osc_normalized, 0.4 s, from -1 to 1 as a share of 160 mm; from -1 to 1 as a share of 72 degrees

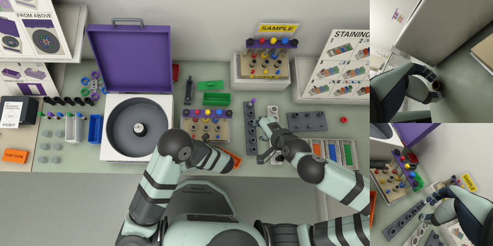R 412 -168 232, 0 1 -100, 96 27 0, 33, tips 13 17 105, 20 62 106, 5 62 106, -8 34 55. L 309 81 20, -1 1 -100, 29 -96 -1, 35, tips 13 -15 104, 20 -63 105, 5 -63 106, -8 -34 55. Base. Camera 228 81 1036, 25 1 -97, 4 -100 0

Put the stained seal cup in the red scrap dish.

[0.000, 0.000, 0.000, 0.000, 0.000, 0.000, 0.18, 0.000, 0.000, 0.000, 0.000, 0.000, 0.000, 0.000, 0.000, 0.000, 0.000, 0.000, 0.000, -0.002, -0.001, -0.020, 0.000, 0.000, 0.000, 0.25, 0.000, -0.019, -0.003, 0.001, 0.022, 0.001, 0.000, 0.029, 0.001, 0.000, 0.000, 0.000, 0.000, 0.000, 0.000]
